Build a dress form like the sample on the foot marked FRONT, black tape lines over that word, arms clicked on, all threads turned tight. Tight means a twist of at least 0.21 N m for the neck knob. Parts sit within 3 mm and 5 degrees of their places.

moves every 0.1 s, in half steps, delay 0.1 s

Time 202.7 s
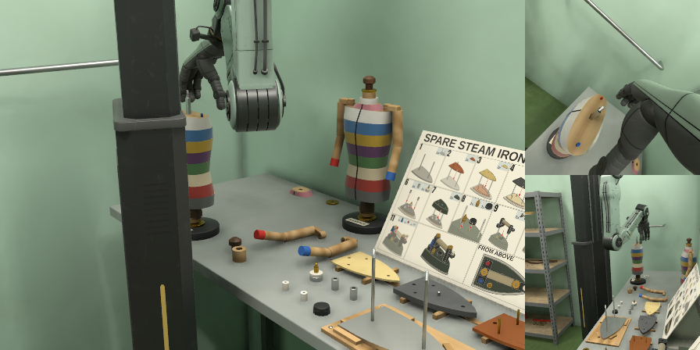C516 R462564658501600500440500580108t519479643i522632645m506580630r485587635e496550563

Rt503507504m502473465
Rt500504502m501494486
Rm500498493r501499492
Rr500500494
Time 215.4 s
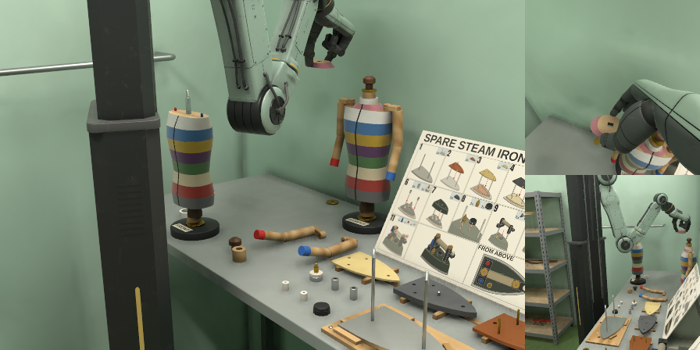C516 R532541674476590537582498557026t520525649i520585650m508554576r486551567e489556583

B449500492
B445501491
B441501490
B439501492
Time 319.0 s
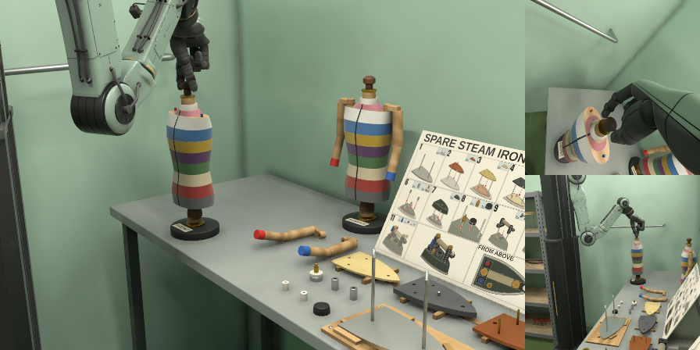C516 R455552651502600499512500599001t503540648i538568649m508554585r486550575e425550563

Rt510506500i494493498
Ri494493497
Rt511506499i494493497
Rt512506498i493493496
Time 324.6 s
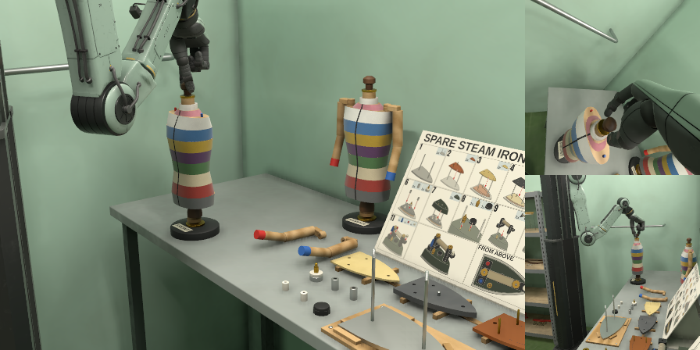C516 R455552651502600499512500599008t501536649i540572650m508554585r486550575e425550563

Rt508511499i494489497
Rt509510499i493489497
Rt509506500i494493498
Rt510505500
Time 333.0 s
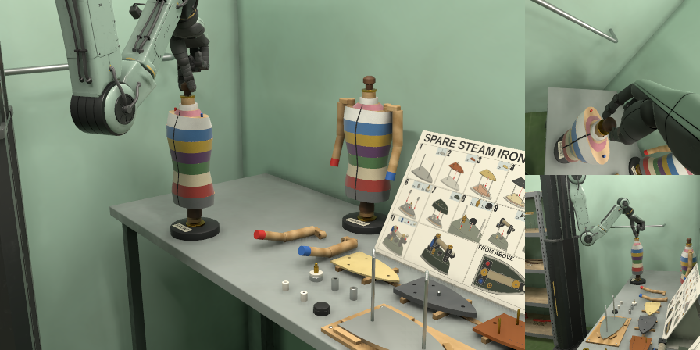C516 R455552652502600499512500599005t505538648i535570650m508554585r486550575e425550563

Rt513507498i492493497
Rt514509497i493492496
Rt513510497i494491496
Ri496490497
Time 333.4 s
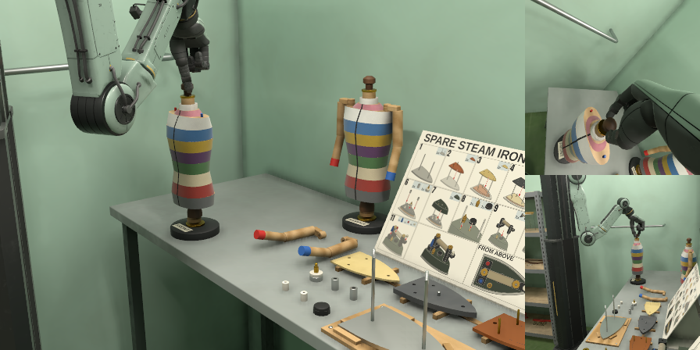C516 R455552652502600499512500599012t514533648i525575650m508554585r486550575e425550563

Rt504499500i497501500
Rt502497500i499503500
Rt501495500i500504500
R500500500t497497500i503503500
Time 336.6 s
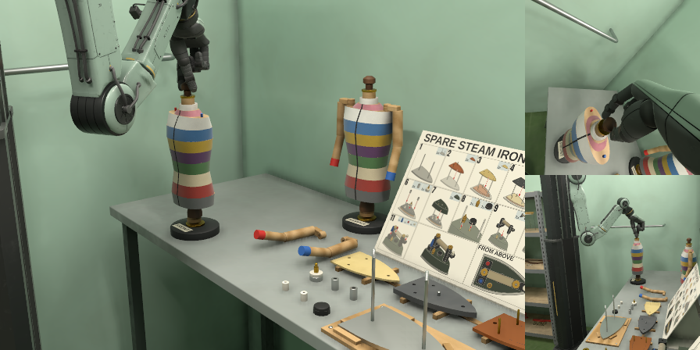C516 R455552651502600499512500599001t503541649i537568650m508554585r486550575e425550563

Rt511505499i494493497
Rt512505499i493493497
Rt513505498i492493497
Rt514507498i492493497
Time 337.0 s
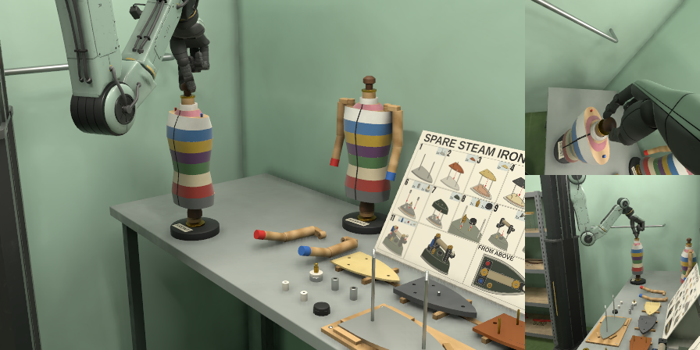C516 R455552652502600499512500599007t507536649i532572651m508554585r486550575e425550563

Rt514508497i493492496
Rt513510497i494491496
Rt512511497i496490496
Rt505499500i496501500
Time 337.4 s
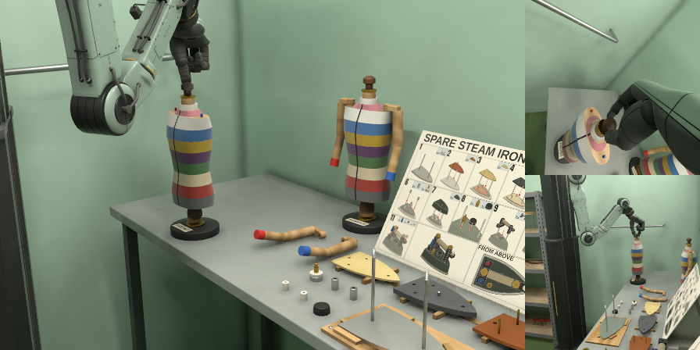C516 R455552652502600499512500599013t515533648i523575650m508554585r486550575e425550563

Rt503496500i498504500
Rt502495500i500505500
Rt496497500i505503500
Rt488501500i511499500
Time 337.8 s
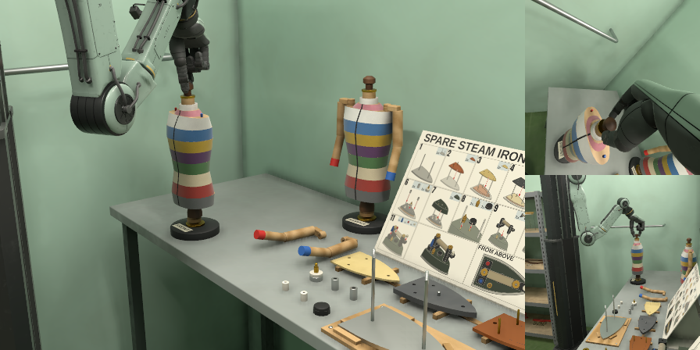C516 R455552651502600499512500599019t519528648i521580650m508554585r486550575e425550563

Rt483507500i516493500
Rt485510500i514491500
Rt493510500i506491499
Rt502510499i498490498
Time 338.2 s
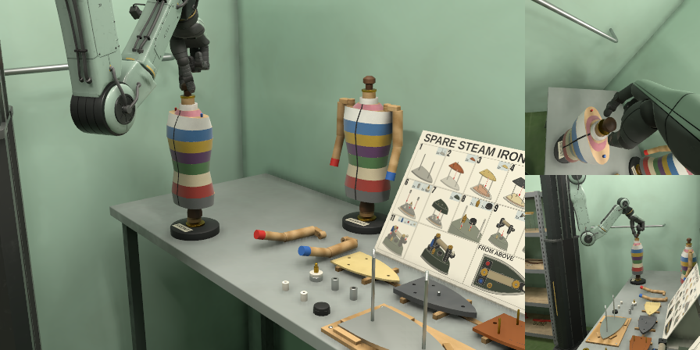C516 R455552651502600499512500599007t500537649i540572650m508554585r486550575e425550563

Rt509511499i494488497
Rt511507500i494491498
hold
Rt510505500i494493497
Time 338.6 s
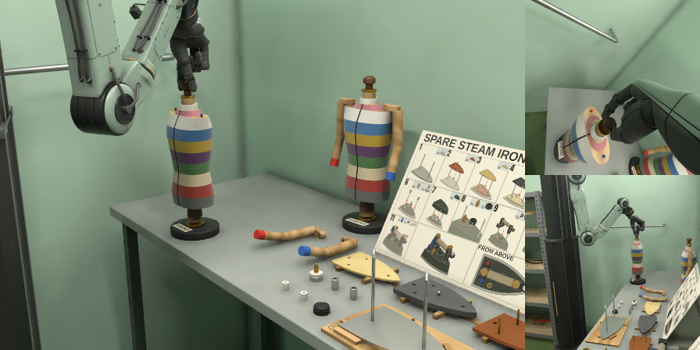C516 R455552652502600499512500599001t503541648i536568650m508554585r486550575e425550563

Rt511504499i493494497
Rt513504498i493494496
Rt514505498i492493496
Rt514507498i492493497
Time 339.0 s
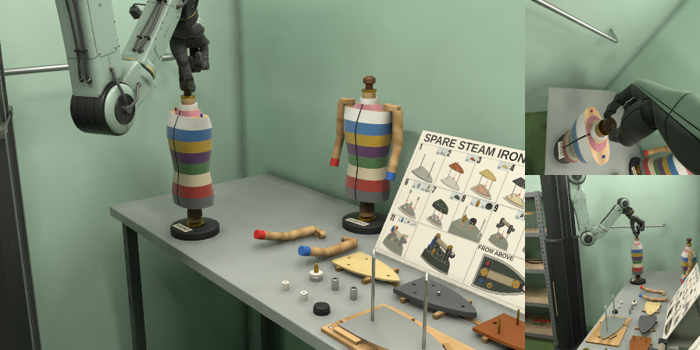C516 R455552652502600499512500599008t507536648i530572650m508554585r486550575e425550563

Rt514508498i493492497
Rt514510498i495490497
Rt510510498
Rt508506499i499494498
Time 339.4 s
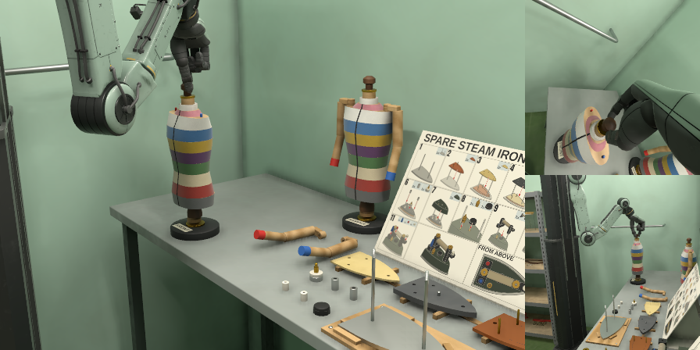C516 R455552652502600499512500599012t513533648i522575650m508554585r486550575e425550563

Rt505498500i500502500
Rt505494500i500506500
hold
hold
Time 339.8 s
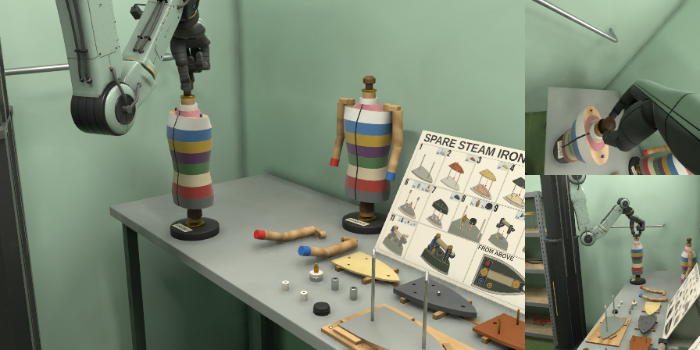C516 R455552651502600499512500599018t519529648i521579650m508554585r486550575e425550563

hold
hold
hold
Rt500501500i499502500m500500502r500499502
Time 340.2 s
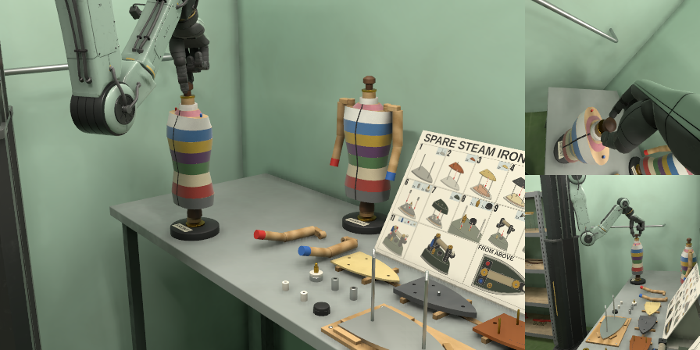C516 R455552651502600499512500599020t519528648i521581650m508554585r486550575e425550563

Rt500502501m500500503r500498505
Rt500501501i499502500
R500492498m500500502
R501480496
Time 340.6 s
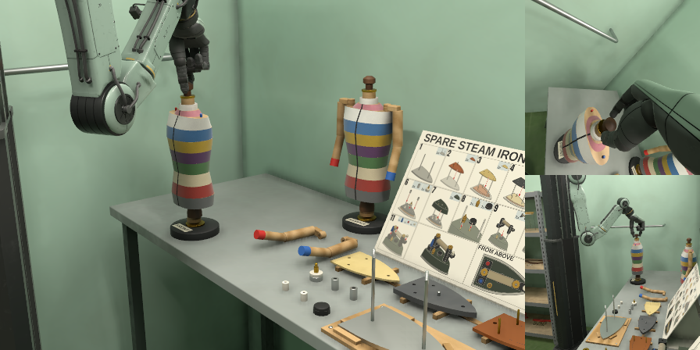C516 R455551651502600499512500599021t519529649i520583650m508553588r486548579e425550563

R501480496m500499502
R500490498
hold
hold
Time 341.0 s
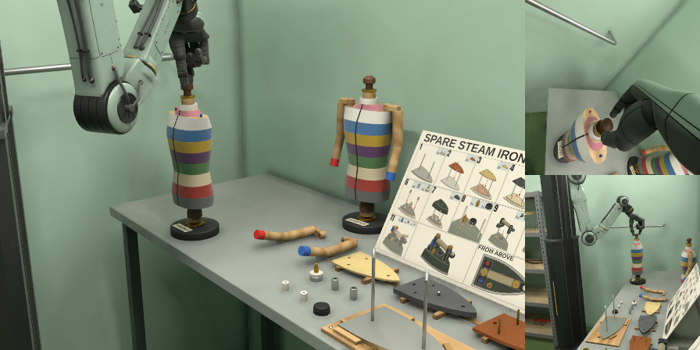C516 R455549651502600499512500599020t519529649i520583650m508552590r486548579e426550565

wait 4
Ri500501500
Rt500495500i500508501m499500506
Rt500482502i500521502m498504525
Rt500468501i507532501m498531551
Rt500466498i506528499m499557550
Rt500476496i505518497m502567530
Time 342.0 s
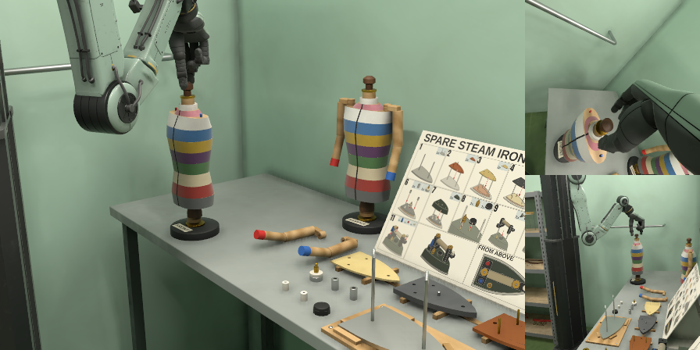C516 R455549651502600499512500599081t519498650i525616652m506581641r486548579e426550565

Ri505509497m502538508
Rm502520501
Rm500507500
Rm500505500
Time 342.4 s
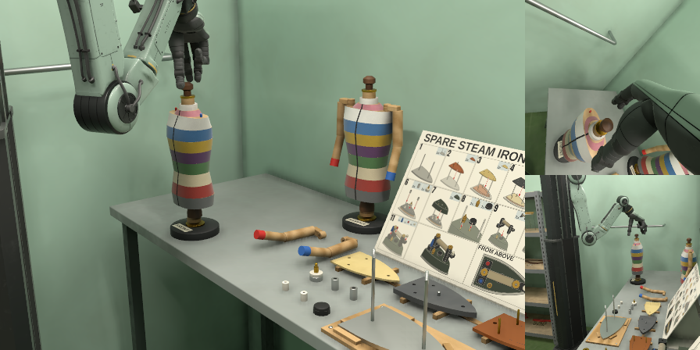C516 R455549651502600499512500599115t519487647i530620651m508624650r486548579e426550565

hold
Rt500507501i501502499m500498500
R500506500t500510501i501498499m500495500
R500512500t500512501i501496499m500492500
R500514500t500511501i500493499m500490500
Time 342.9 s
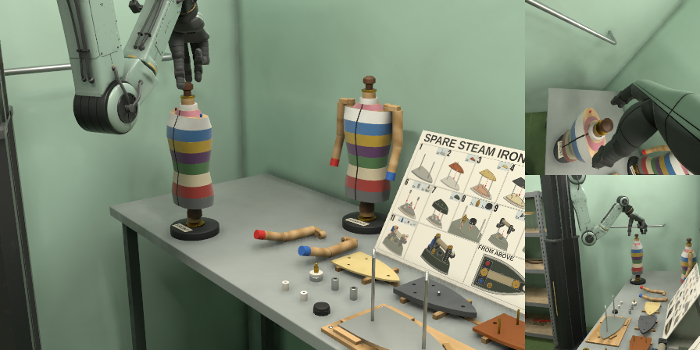C516 R455550651502600499512501599103t519497648i531616651m508620650r486548579e426550564

R500512500t500511500i500492499m500489500
Rt500511500i500490500m500489500
R500502500t500511500i500490500m500489500
Rt500511500i500489500m500489500
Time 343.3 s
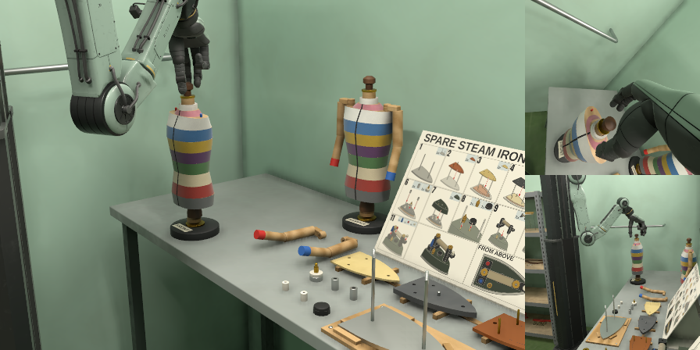C516 R455552651502600499512500599080t519509649i531606650m508608650r486548579e425550563

Rt500510500i500489500m500489500
Rt500509500i500489500m500489500
Rt500508500i500490500m500490500
Rt500508500i500490500m500490500
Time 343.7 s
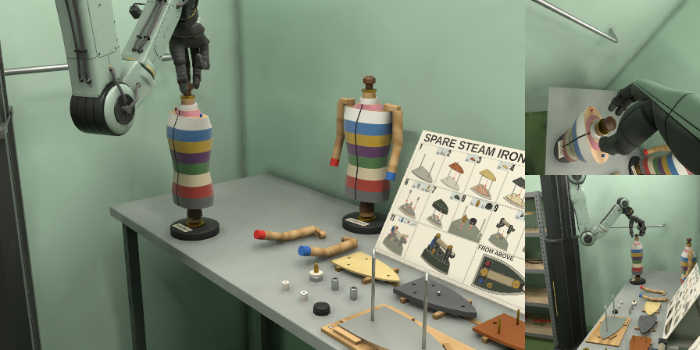C516 R455552651502600499512500599050t519522649i531591650m508592650r486548579e425550563

Rt500509500i500489500m500489500
Rt500510500i500489500m500489500
Rt500510500i500489500m500489500
Rt500510500i500494500m500495500
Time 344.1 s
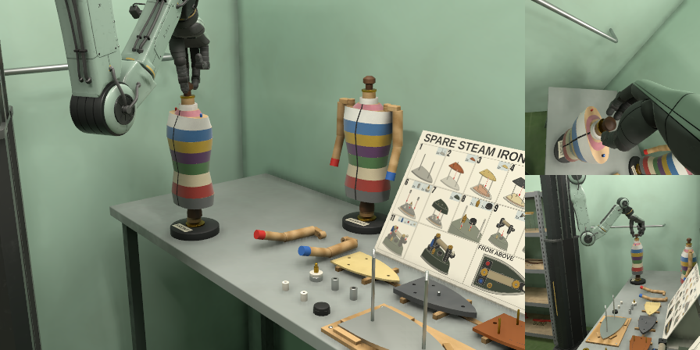C516 R455552651502600499512500599029t519532649i531579650m508580650r486548579e425550563

Rt500499500i500499500m500495500
Rt501507497i499494498m500497498
Rt503523492i498486495m500489495r500501497
Rt504537486i497480493m499484493r500500496
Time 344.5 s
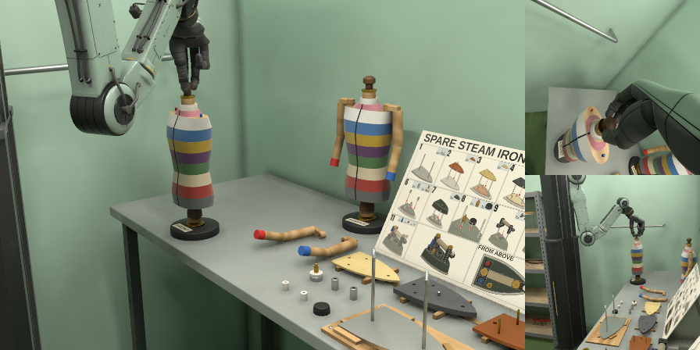C516 R455552651502600499512501599022t519534648i531575650m508575649r486549579e425550563

Rt505541483i497478492m499483492
Rt504535486i497481493m499486494r500500497
R500498500t503529490i497484495m500489496r500500497
Ri497483494r500500497
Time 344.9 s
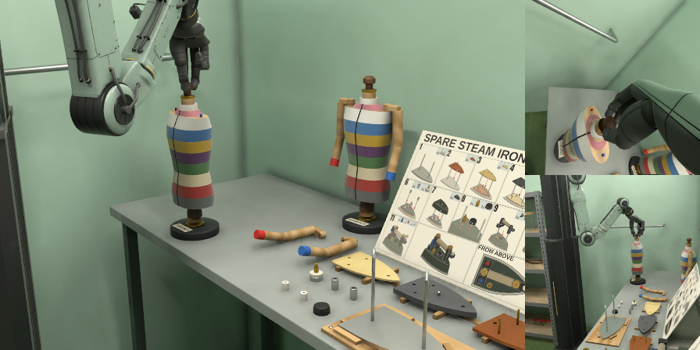C516 R455552651502600499513500599020t519536648i531576650m508574649r486549574e425550562

R500502500t503525491i497485495m500491496r500501497
R500510500t503524492i497486495m500492496r500501497
R500514500500508500500t503525491i497485495m499491496r500501497
R500512500500520502500t503528490i497484495m499490496r500501497
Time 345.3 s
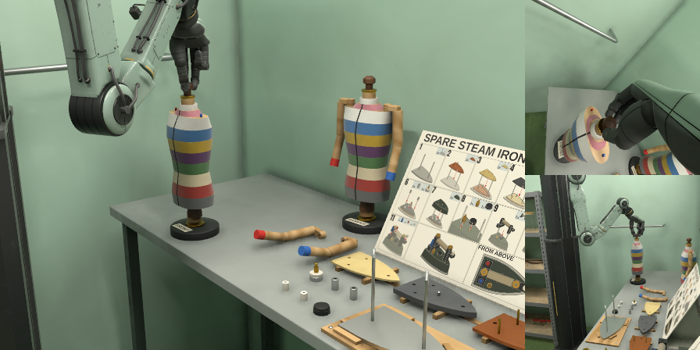C516 R455552651502600500515500599020t519535648i531575650m508574649r486550570e424550562

R500512502500528502500t505534487i497480493m499487494
R501512502498530500500t506536486i497479493m500485494r500501498
R502512500498530500500t508537485r500501499
R502512500498532500500t509536486i496481493r500501499
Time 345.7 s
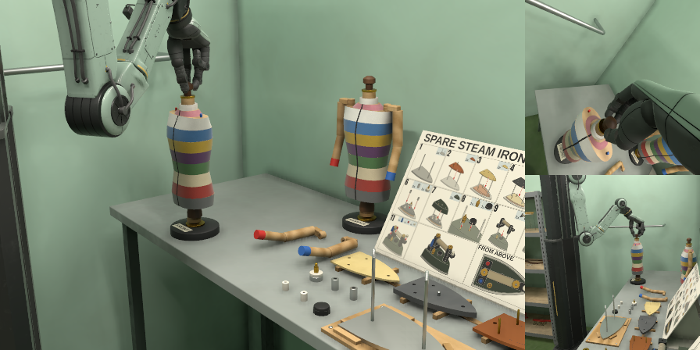C516 R455552651501600500536500593019t515536648i533573650m508574649r486551568e423550560

R502512500498532500500t510535487i495483494m499485494
R502512500498532501500t511532488i495484494m499486494
R502512500498532501500t511531489i496485494m499487494
R502512500498532500500t512529490i497485495m500488495
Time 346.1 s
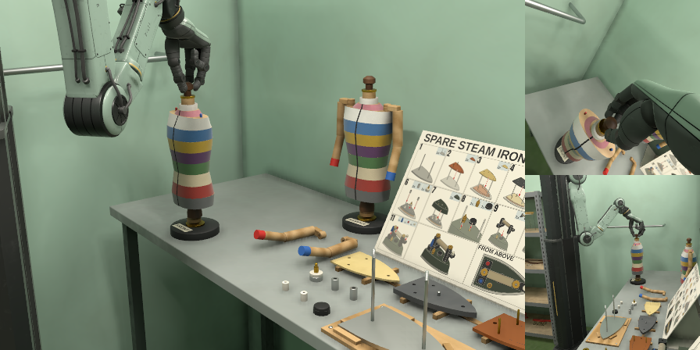C516 R455552651501600500557500582019t514536648i532573650m507574649r486552567e422550561

R502512500498532500500
R502512499498532500500
R502512500498532501500
R502510500498532501500t513528491
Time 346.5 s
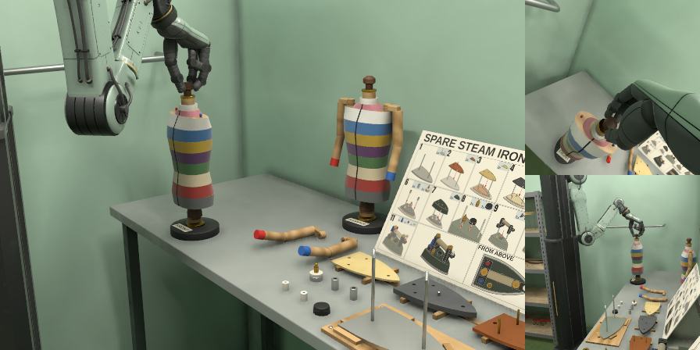C516 R455552651500600500576500565019t514536648i532573650m508575649r486552567e422550563

R502510499498526500500t514528491i496486495
hold
Rt515528491m499488496
hold
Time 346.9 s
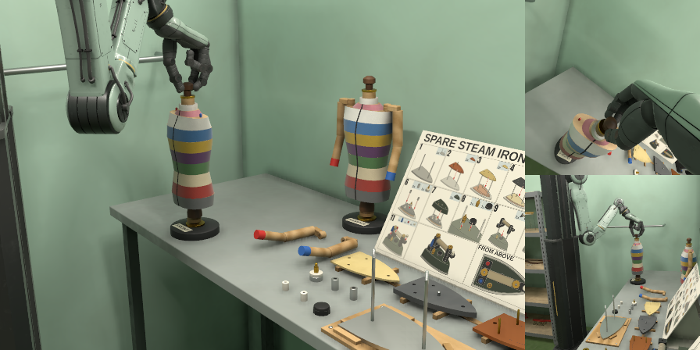C516 R455552651501600499581500559019t515535648i532573650m508574649r486552567e422550564

hold
R502510499498514501500
R502510500498524501500t515528491m500489496
R501510502498518501500
hold
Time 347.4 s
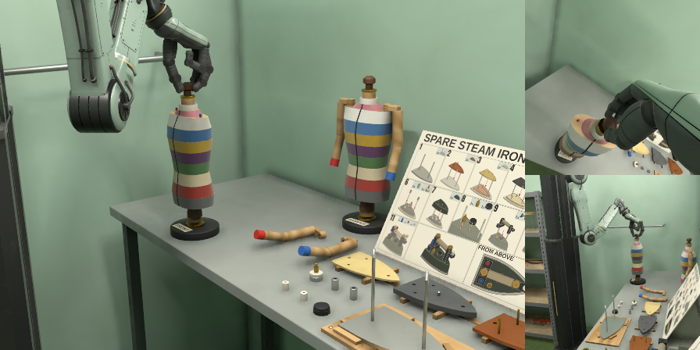C516 R455552651500600499586501550019t516535648i532574650m508573649r486552567e422549567

hold
R500510500500492500500t516527491m499491496
R500508500500484500500
R500504502498484500500
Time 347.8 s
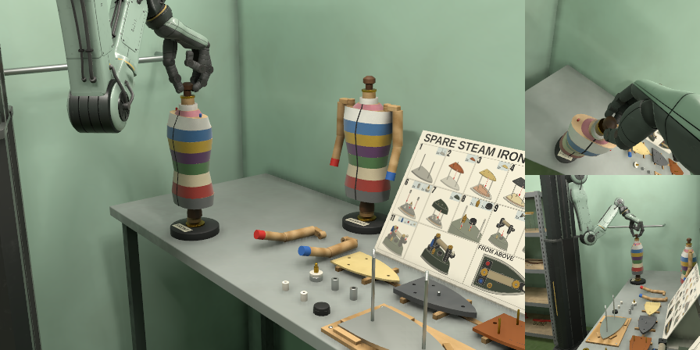C516 R455552650500600499583500556019t518535648i532575650m507573649r486552567e422550565

R500498502498486500500t514529490i496483494
R500496502
R500494502t509523493i497486495m500494497
Rt503508498i499495498m500498499
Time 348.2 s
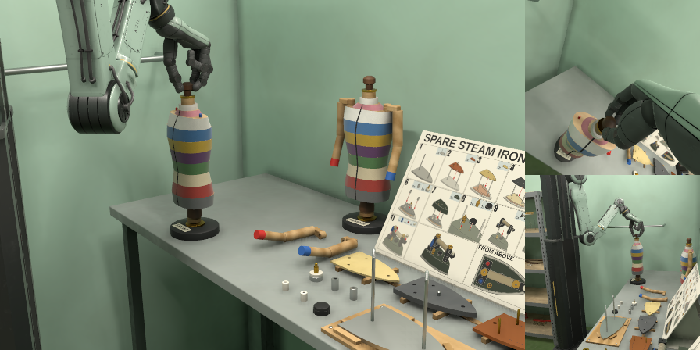C516 R455552650500600498579501562019t520535648i531575650m507572649r486552567e422550565

Rt499500500i501500500m500501500
Rt499499500
Ri500501500m500501500
Rt500500499m500501500
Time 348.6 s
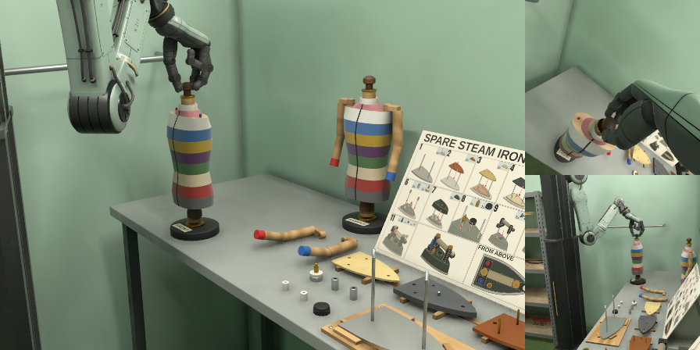C516 R455551651500600498579501561024t519532649i532577650m507574649r486552567e422550565

Rt501498500i499503500m500503500
Rt501494500i499507500m500508500r500499504
Rt501491500i499508500m501512500r500499506
Rt500495500m501508501r500499506
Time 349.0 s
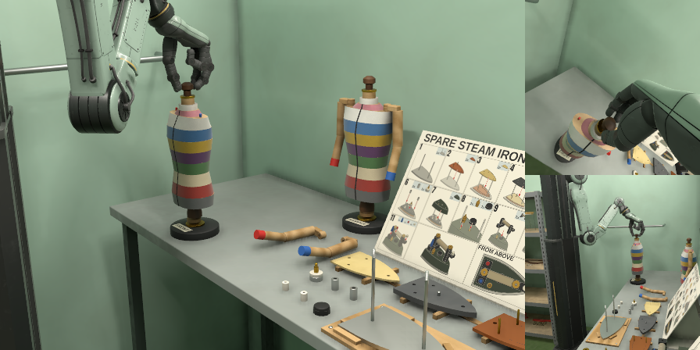C516 R455551651500600498579501561036t520527649i531583650m507582649r486551571e422550565

Rt500499500r500499506
Rr500499506
Rr500498505
Rr500499503
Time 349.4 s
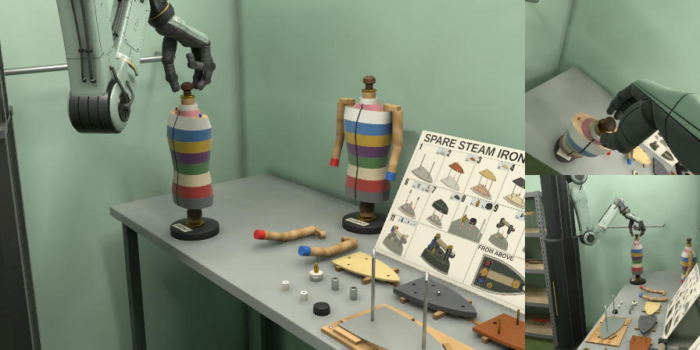C516 R455551651500600498579501561041t520526649i531586650m508586650r486548579e422550565

hold
hold
R518480492502506500500t499504500i500497500m500497500
R539468485502514500500t500504499i500497499m500498499
R562496476504522501500t501512498i499493499m500494498r500500498
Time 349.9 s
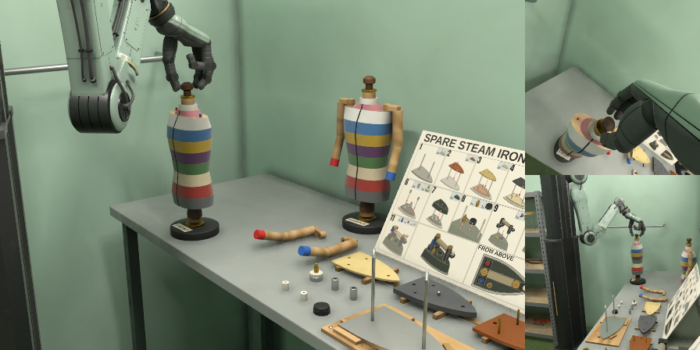C516 R458548650500600499581500558037t520528649i531584650m508584650r486548579e423549568

R580536468504528501500t500501500i500499500m500499500r500500501
R585556464502532499500t500504500i500497500m500498500r500500499
R583560465502534499500t499496501i500502500m500502501r500500501
R579562466502534499500i500502500
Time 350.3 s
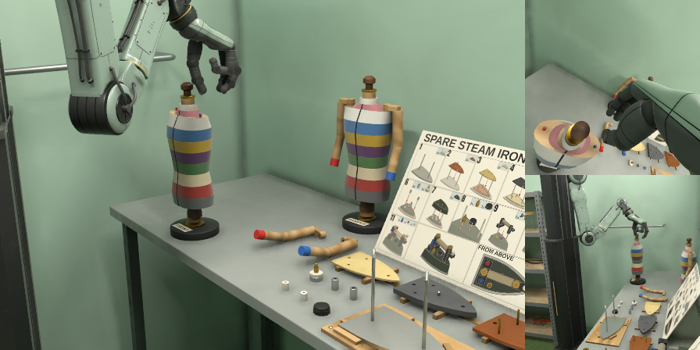C516 R477558642499600502593500536029t520533648i530580650m508581649r486548579e423550561

R574562469501536496500
R567562471497538497500
R558558475496538499500t500499500
R545552478494536500500
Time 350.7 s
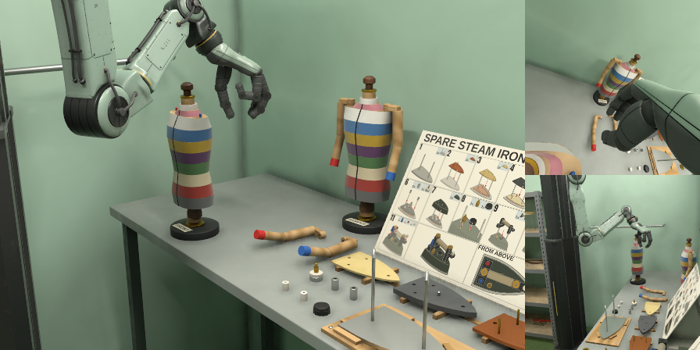C516 R492571635499600501600501509033t520530648i530583650m508583650r486548579e424550560

R535550482491536502500
R531550483491536504500
R529554484491536504500
R527560484491534504500
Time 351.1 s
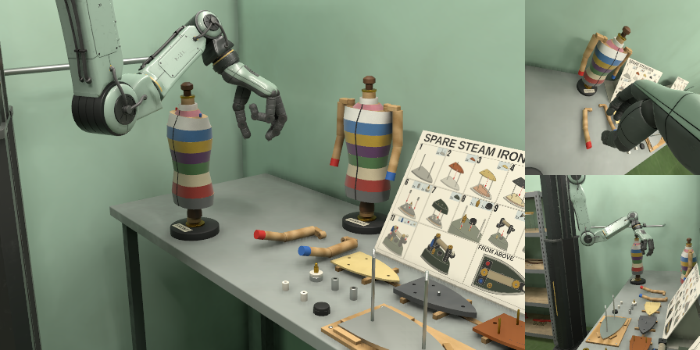C516 R498581631496600496599504485034t520530648i530583650m508583650r486548579e427549565

R527566482492534506500
R523566483494536509500
R516566485492536508500
R509562488492534508500
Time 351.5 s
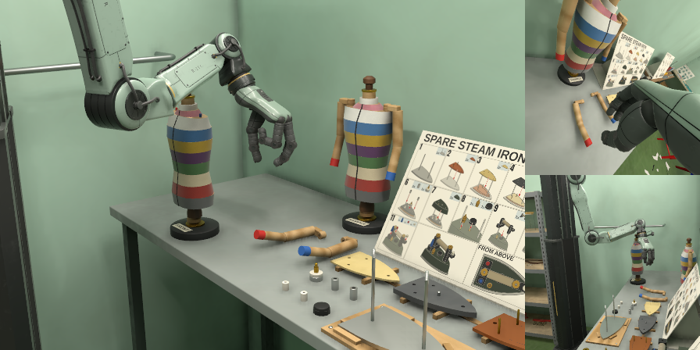C516 R503598627487599492589508455034t520530648i530583650m508583650r486548580e433548572

R502558490494534509500
R497554489495534511500
R494554490495532513500
R494554490495532513500
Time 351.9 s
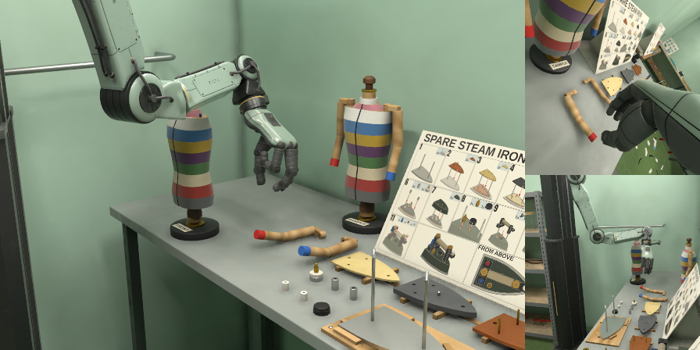C516 R503609625478597492575512435034t520530648i530583650m508583650r486548580e439546578

R492556492497534514500
R491556494497532512500
R491554494498526510500
R493548494500518508500
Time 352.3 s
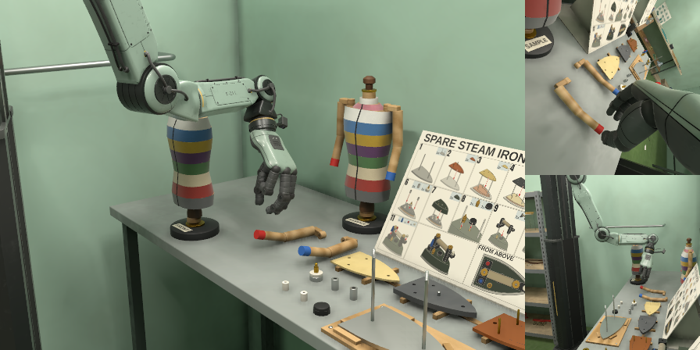C516 R500623623466594497554517417034t520530648i530583650m508583650r486548580e446542584

R495540497501512504500
R499522498
hold
hold
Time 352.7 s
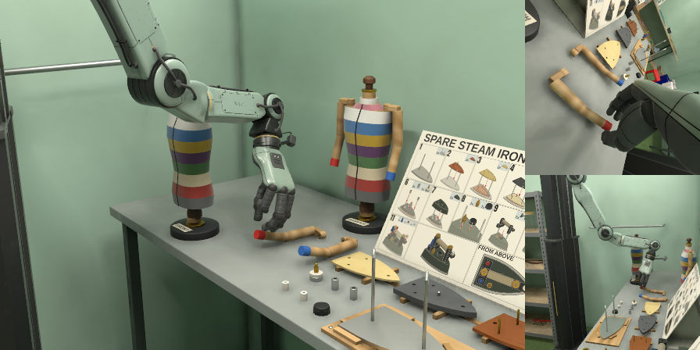C516 R499629623464593499549518415034t520530648i530583650m508583650r486548580e448541586

hold
R500500500
hold
hold
R505510503
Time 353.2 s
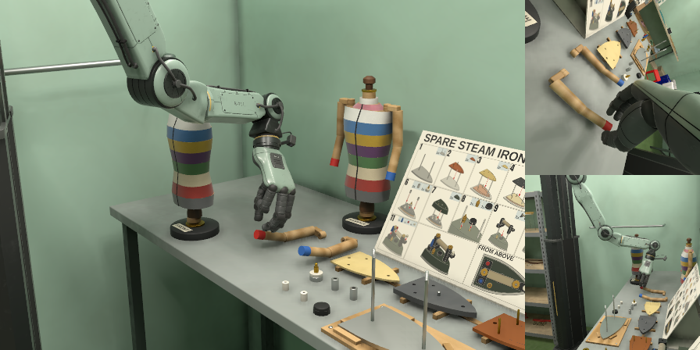C516 R499629623464593499549518415034t520530648i530583650m508583650r486548580e448541586

R511522507500500502500
R509528504
R504530501500502500500
R500526500
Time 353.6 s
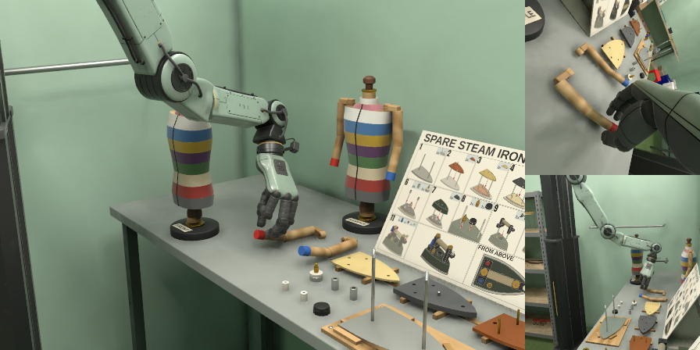C516 R501635624463593499548518414034t520530648i530583650m508583650r486548580e452538590

R498518500
R500510500
R500504500
hold
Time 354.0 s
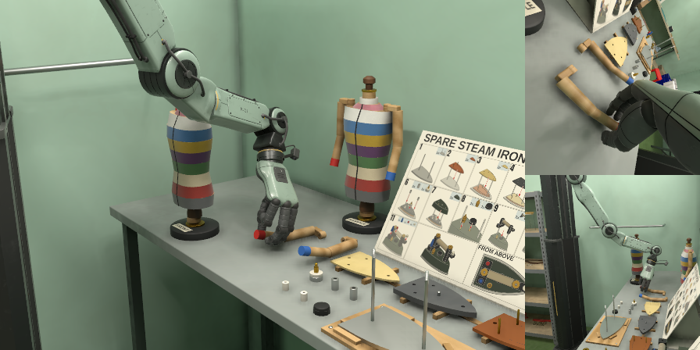C516 R501637624463593499548518414034t520530648i530583650m508583650r486548580e453538591

Rt500501500i500499500m500499500
Rt500504500i500496500m500495500
hold
Rt500504500i500496500m500495500
Rt500503500i500496500m500495500
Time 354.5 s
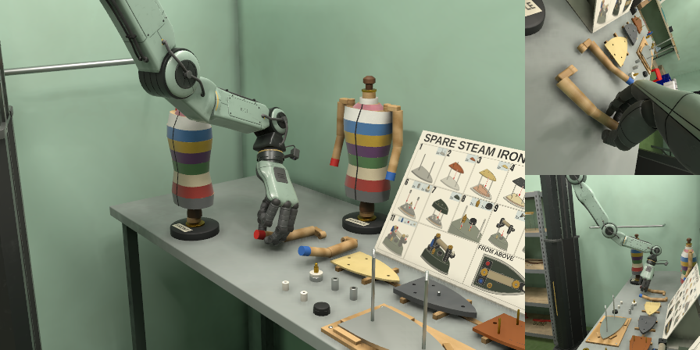C516 R501637624463593499548518414025t520534648i530579650m508578650r486548580e453538591

Rt500503500i500496500m500495500
Rt500503500i500496500m500495500
Rt500504500i500496500m500495500
Rt500499500i500495500m501500500
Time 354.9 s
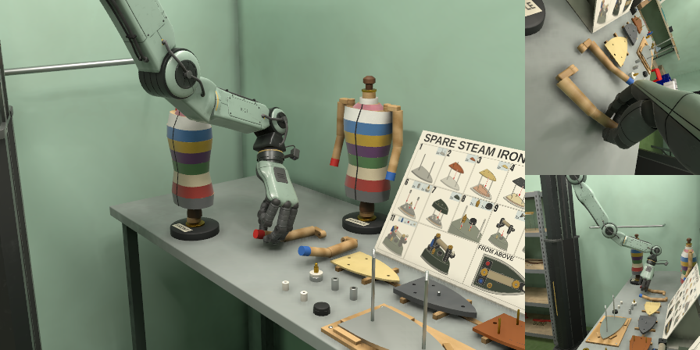C516 R501637624463593499548518414019t520536649i531574650m508573650r486548580e453538591

Rt500501500i500499500m500499499
Rt501515496i499495498m500493497r500500499
Rt503530490i498489496m499486494r500500496
Rt504538484i497483493m499482491
